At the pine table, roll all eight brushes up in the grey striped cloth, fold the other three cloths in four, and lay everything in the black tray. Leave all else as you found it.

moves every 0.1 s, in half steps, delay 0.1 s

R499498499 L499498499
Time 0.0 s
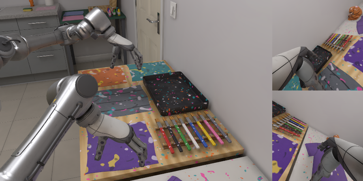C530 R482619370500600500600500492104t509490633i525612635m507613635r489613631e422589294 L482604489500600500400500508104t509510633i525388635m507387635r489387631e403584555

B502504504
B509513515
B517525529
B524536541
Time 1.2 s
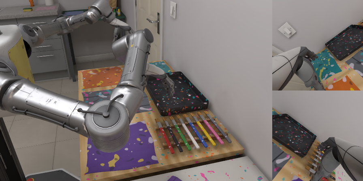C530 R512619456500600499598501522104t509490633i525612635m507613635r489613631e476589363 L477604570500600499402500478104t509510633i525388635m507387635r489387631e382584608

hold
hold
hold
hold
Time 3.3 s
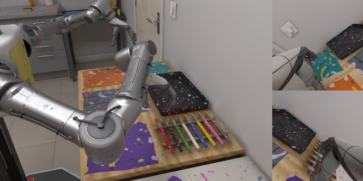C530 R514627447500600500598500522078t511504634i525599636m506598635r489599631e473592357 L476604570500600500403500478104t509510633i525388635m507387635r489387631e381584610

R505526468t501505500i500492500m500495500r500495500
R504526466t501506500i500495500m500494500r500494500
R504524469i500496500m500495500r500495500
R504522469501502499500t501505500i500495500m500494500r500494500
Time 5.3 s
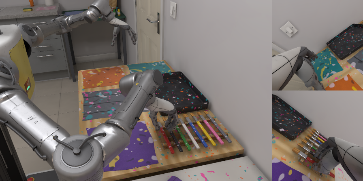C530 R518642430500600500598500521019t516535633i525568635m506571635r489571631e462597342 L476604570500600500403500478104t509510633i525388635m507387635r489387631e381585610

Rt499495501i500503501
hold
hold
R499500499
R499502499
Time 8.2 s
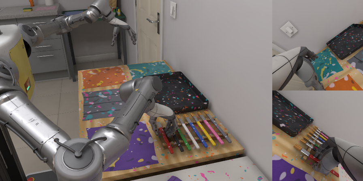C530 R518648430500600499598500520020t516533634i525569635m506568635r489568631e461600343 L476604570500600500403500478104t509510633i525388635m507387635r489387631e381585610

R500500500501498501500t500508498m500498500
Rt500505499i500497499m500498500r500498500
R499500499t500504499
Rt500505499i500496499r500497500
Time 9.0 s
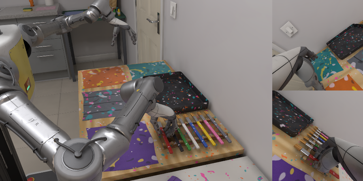C530 R518648430500600500598500521009t517540633i525564635m506565634r489563631e461600342 L476604570500600500403500478104t509510633i525388635m507387635r489387631e381585610

Rt500506498
Rt500507498
Rt500506498
R499496499t500506498
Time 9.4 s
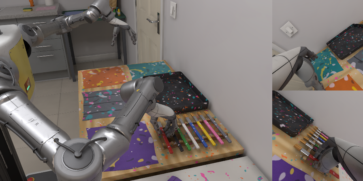C530 R518648430500600500598500521009t517540633i525564635m506565634r489564631e461600342 L476604570500600500403500478104t509510633i525388635m507387635r489387631e381585610

R497492500t500507498r500498499
R497482500t500506499
R496474498t500506499
R494470500t500507498i499495499r500499500
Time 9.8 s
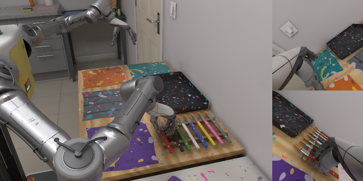C530 R518646430500600500598500521009t517540633i525564635m506565634r489563631e462599342 L476604570500600500403500478104t509510633i525388635m507387635r489387631e381585610

R494468500t500508498m500497500r500501500
R496472501t500508498i499494499
R497480500500502500500t500508498m500497499r500499500
R499488499t500508497i499493498m500496498r500499500
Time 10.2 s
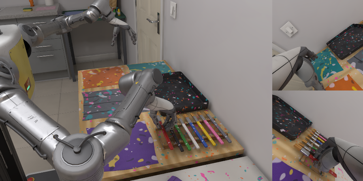C530 R517641430500600500598500521008t517540633i525564635m507565635r489563631e462596342 L476604570500600500403500478104t509510633i525388635m507387635r489387631e381585610

R499494499t500509497
hold
hold
R491498505
R483496517
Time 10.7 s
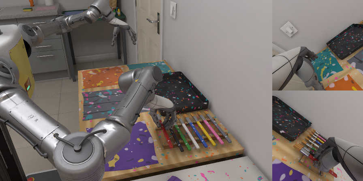C530 R517639430500600500598500520008t517540633i524563635m507564635r489562631e463595342 L476604570500600500403500478104t509510633i525388635m507387635r489387631e381585610

R471494530
R458494543
R446494554
R439494564
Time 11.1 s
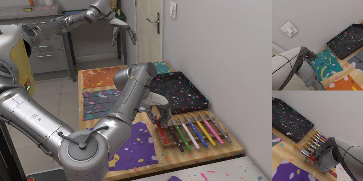C530 R512639436500600500598500520008t517540633i524563635m507564635r489562631e465596346 L476604570500600500403500478104t509510633i525388635m507387635r489387631e381585610

R433492569e533524563
R431492572
R429494573
R429494573e538502583
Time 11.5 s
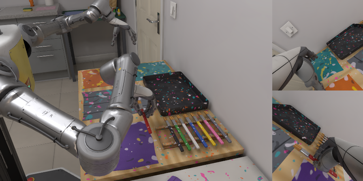C530 R498637450500600500598500520008t517540633i524563635m507564635r489562631e471600358 L476604570500600500403500478104t509510633i525388635m507387635r489387631e381585610

R433494569e541474583
R439496564e539458579
R445498558e534454576
R446500557499498501500e531452578
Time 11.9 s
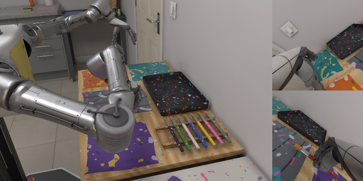C530 R484637465500600500598500520008t517540633i524563635m507564635r489562631e479596375 L476604570500600500403500478104t509510633i525388635m507387635r489387631e381585610

R445502555e526450583
R444504557e521454588
R444506560501498501500e515454591
R445508558e509454591
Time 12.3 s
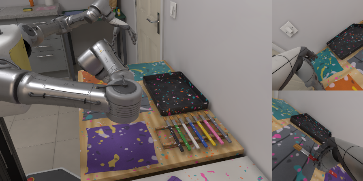C530 R472638477500600499598500520008t517540633i524563635m507564635r489562631e485586394 L476604570500600500403500478104t509510633i525388635m507387635r489387631e381584610

R448508555500496500500e502454592
R451510550e497452589
R455512546e494458580
R461512540501498501500e491472566
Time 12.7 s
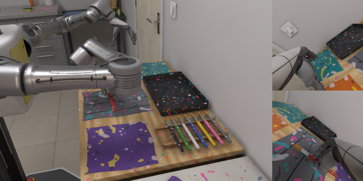C530 R461640489500600499597500522008t517540633i524563635m507564635r489562631e485576414 L476604570500600500403500478104t509510633i525388635m507387635r489387631e381584610

R471512530e492494547
R480514522e494508531
R490520515
R493524510
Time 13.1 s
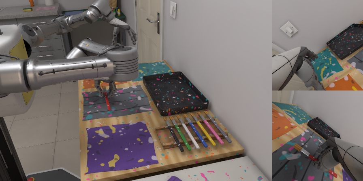C530 R455643497500600499597501523008t517540633i524563635m507564635r489562631e483573425 L476604570500600500403500478104t509510633i525388635m507387635r489387631e381584610

R494524506
R497518503
R499510501
hold
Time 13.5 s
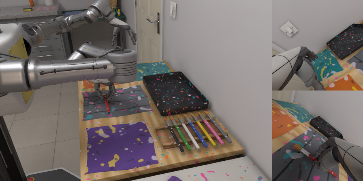C530 R454648499499600499597501523008t517540633i524563635m507564635r489562631e482576428 L476604570500600500403500478104t509510633i525388635m507387635r489387631e381584610

hold
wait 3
R497500497
R499502499
R499506499
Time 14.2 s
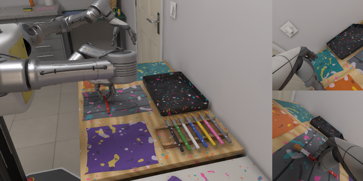C530 R454649499499600500597501523008t517540633i524563635m507564635r489562631e482577428 L476604570500600500403500478104t509510633i525388635m507387635r489387631e381584610

R500508497
R500508497501500499500
R499508499
R497506497
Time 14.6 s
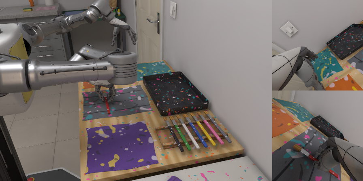C530 R454651499500600500597500523008t517540633i524564635m507564635r489562631e482578428 L476604570500600500403500478104t509510633i525388635m507387635r489387631e381584610

R499504499
hold
hold
R499498499
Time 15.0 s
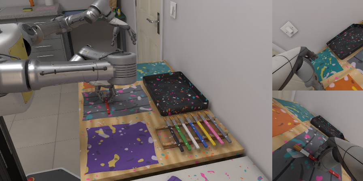C530 R454651499500600500597500523008t517540633i524563635m507564634r489562631e482578428 L476604570500600500403500478104t509510633i525388635m507387635r489387631e381584610

hold
hold
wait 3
R499498496t500508498i500495499m500497500
Rt500504499i500497499m500498500r500501500
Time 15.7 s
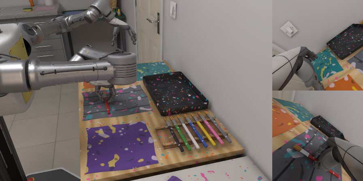C530 R454651499500600500597500523008t517540633i524563635m507564635r489562631e482578428 L476604570500600500403500478104t509510633i525388635m507387635r489387631e381584610

Rt499496501i500503500m500503501r500505500
R499496499t499492501i500506500m500506500
R500492497t499492500i500507500m500506500r500507501
R502482493i500504500
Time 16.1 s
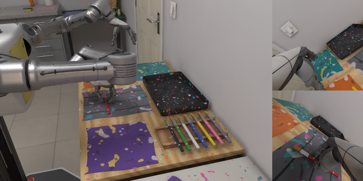C530 R454651499500600500597500523017t516534634i525567635m507568635r489567631e482578428 L476604570500600500403500478104t509510633i525388635m507387635r489387631e381584610

R503474489t500498500
R505466487
R507466487t500501500
R504470490
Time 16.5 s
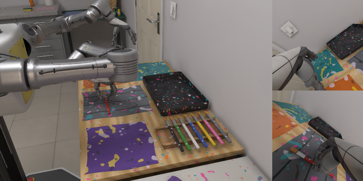C530 R456645497500600500597500523023t515531634i525570635m507570635r489570632e483574426 L476604570500600500403500478104t509510633i525388635m507387635r489387631e381584610

R502480493
hold
hold
hold
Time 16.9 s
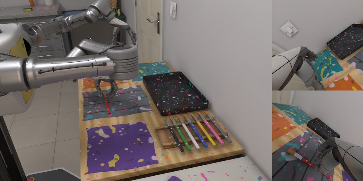C530 R456642496500600500597500523023t515532634i525570635m507570635r489570632e483571424 L476604570500600500403500478104t509510633i525388635m507387635r489387631e381584610

hold
hold
R499498496
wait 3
R506498492
R513496482500500497500
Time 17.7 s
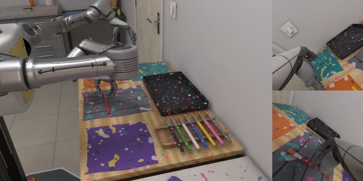C530 R456642496500600500597500523023t515532634i525570635m507570635r489570632e483571424 L476604570500600500403500478104t509510633i525388635m507387635r489387631e381584610

R523492469
R533488460500500497500
R544486447500500497500
R552484439502500496500
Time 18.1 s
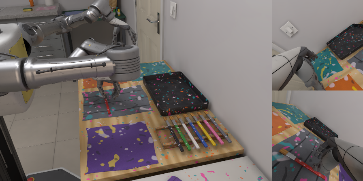C530 R461641491502600500597498523023t515532634i525570635m507570635r489570632e485569417 L476604570500600500403500478104t509510633i525388635m507387635r489387631e381584610

R558484433502500496500
R561484431500502494500
R564484428500502494500
R564486431500502494500
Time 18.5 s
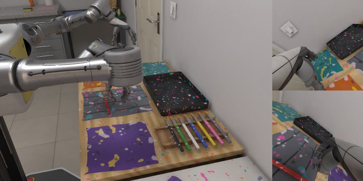C530 R476638476505600501597495523023t515532634i525570635m507570635r489570632e485562392 L476604570500600500403500478104t509510633i525388635m507387635r489387631e380584610

R562490432500500494500
R559492435502500496500
R558496439502502496500
R559498440500502494500
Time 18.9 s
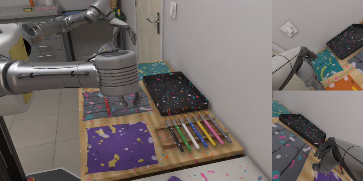C530 R488636464508600501597492523023t515532634i525570635m507570635r489570632e482559378 L476604570500600500403500478104t509510633i525388635m507387635r489387631e380584610

R562500441502502493500
R565500438
R569502434502500496500
R569502434502500493500
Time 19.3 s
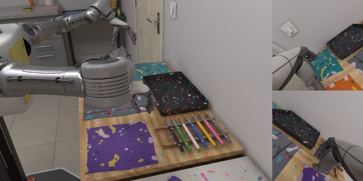C530 R501636452511599502597489521023t515532634i525570635m507570635r489571632e477558363 L476604570500600500403500478104t509510633i525388635m507387635r489387631e380584610

R566504436502502493500
R561506442
R553506449502500496500
R546506456502500496500
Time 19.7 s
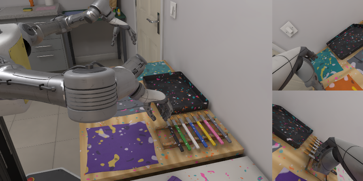C530 R516637439515599503597485521023t515532634i525570635m507570635r489571632e471558352 L476604570500600500403500478104t509510633i525388635m507387635r489387631e380584610

R536506465502502496500
R525508476
R514514486500500497500
R507520490
